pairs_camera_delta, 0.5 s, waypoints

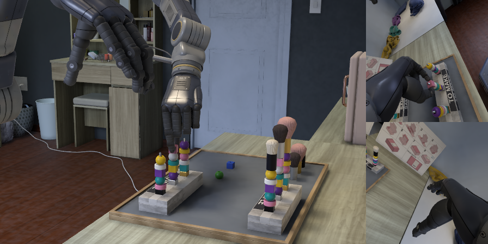R -102 -57 708, -1 98 22, 92 9 -37, 96, tips 15 -12 123, 21 106 124, 4 106 125, -13 107 122, -28 104 102. L -18 44 1049, -1 98 22, 16 -22 96, 9, tips 15 -29 124, 16 -62 125, 6 -44 65, -10 -42 58, -22 -41 53. Base. Camera 1198, 1 -98 -22

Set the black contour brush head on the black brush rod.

R: position x=+0 y=+0 z=+0 | L: position x=+0 y=-26 z=-6 grip=+3 thumb thumb_x=+0 thumb_y=+2 thumb_z=+0 index index_x=-1 index_y=-4 index_z=+0 middle middle_x=+0 middle_y=+2 middle_z=+5 ring ring_x=+0 ring_y=+2 ring_z=+6 little little_x=+0 little_y=+2 little_z=+5 | base forward=+0 left=+0 turn_left=+0.0
